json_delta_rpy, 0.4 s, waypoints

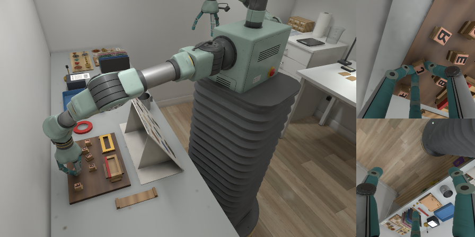R 409 -192 1214, 0 0 -100, 0 100 0, 142, tips 0 -82 147, 71 41 147, -71 41 147. L 267 701 837, 0 0 -100, 64 -77 0, 14, tips 0 28 147, 7 -5 147, -6 -5 147. Base. Camera -451 821 1591, 58 -55 -61, -67 -74 4

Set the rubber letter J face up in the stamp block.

{"right": {"position": {"x": -0.2, "y": -0.4, "z": 0.1}, "rotation": {"roll": 0.1, "pitch": -0.1, "yaw": 0.0}}, "left": {"position": {"x": -1.5, "y": -4.7, "z": 25.7}, "rotation": {"roll": -0.1, "pitch": 0.1, "yaw": -1.5}, "grip": 0.00, "thumb": {"thumb_x": 0.0, "thumb_y": -14.8, "thumb_z": -5.3}, "index": {"index_x": -3.7, "index_y": 7.2, "index_z": -3.8}, "middle": {"middle_x": 6.5, "middle_y": 10.0, "middle_z": -5.8}}, "base": {"forward": -0.2, "left": 0.1, "turn_left": 0.0}}
